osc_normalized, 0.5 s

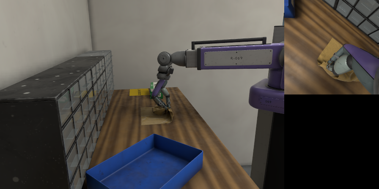R 280 -443 66, -24 42 -87, 68 -57 -46, 0, tips 16 40 123, 21 53 121, 5 50 124, -12 47 120, -28 50 106. Camera 1093 163 423, -70 -66 -28, -68 73 -3

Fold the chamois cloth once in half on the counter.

[0.182, -0.107, 0.093, -0.139, -0.105, 0.009, 1.00, 0.000, 0.000, 0.000, 0.000, 0.000, 0.000, 0.000, 0.000, 0.000, 0.000, 0.000, 0.000, 0.000, 0.000, 0.000]
